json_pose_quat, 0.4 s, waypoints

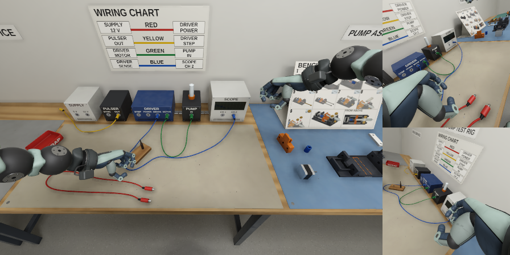R 543 -232 256, -19 39 -90, 90 43 0, 12, tips 14 22 91, 14 57 92, 5 37 62, -9 34 55. L 409 198 90, -19 -46 -87, -92 39 -1, 12, tips 14 -22 90, 14 -57 91, 5 -37 62, -8 -34 56. Base. Head 0 45. Camera 135 0 569, 70 0 -71, 0 -100 0
{"right": {"position": [0.543, -0.232, 0.256], "rotation": [0.189, -0.521, -0.824, -0.118], "gripper": 0.012, "thumb": [0.014, 0.022, 0.091], "index": [0.014, 0.057, 0.092], "middle": [0.005, 0.037, 0.062], "ring": [-0.009, 0.034, 0.055]}, "left": {"position": [0.409, 0.198, 0.090], "rotation": [0.211, 0.531, -0.808, 0.145], "gripper": 0.012, "thumb": [0.014, -0.022, 0.090], "index": [0.014, -0.057, 0.091], "middle": [0.005, -0.037, 0.062], "ring": [-0.008, -0.034, 0.056]}, "base": [0.000, 0.000, 0.000], "head": [0.000, 0.787]}

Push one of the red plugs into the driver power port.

{"right": {"gripper": 0.011, "index": [0.014, 0.056, 0.092]}, "left": {"position": [0.394, 0.163, 0.037], "rotation": [0.225, 0.540, -0.802, 0.124], "thumb": [0.015, -0.023, 0.090], "index": [0.014, -0.058, 0.091], "ring": [-0.008, -0.033, 0.056]}}
